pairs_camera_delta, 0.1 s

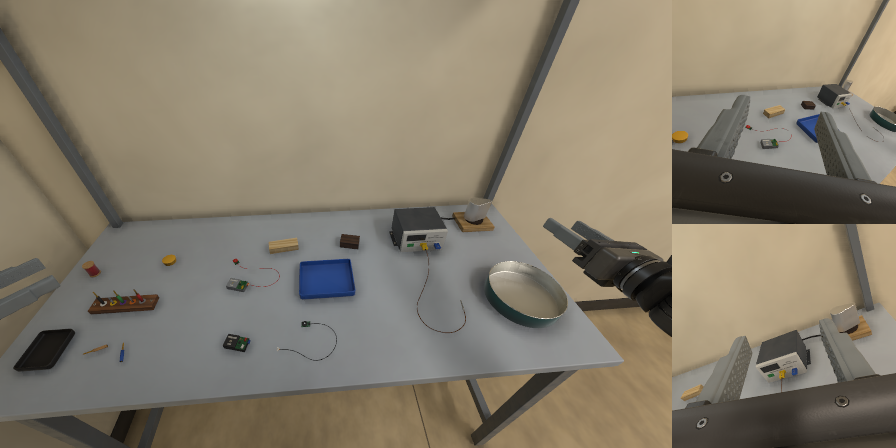R 438 6 542, -20 -56 81, 96 7 29, 64. L -463 81 446, 57 -48 67, 82 31 -48, 62. Camera 646, 0 -76 -65

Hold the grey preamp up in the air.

R: position x=-53 y=+9 z=+16 rotation rx=-1.5 ry=-2.3 rz=-5.8 | L: position x=+0 y=+0 z=+0 rotation rx=+0.0 ry=+0.0 rz=+0.0 grip=-40
